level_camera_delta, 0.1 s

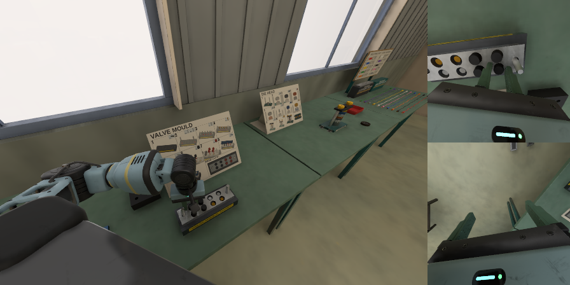R 466 196 48, 0 100 0, -94 0 34, 110. L -88 530 283, 0 100 0, -98 0 -17, 28. Base. Head 20 38. Camera 598, 0 61 79, 100 0 0

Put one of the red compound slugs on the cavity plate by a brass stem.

R500500500 L500484500
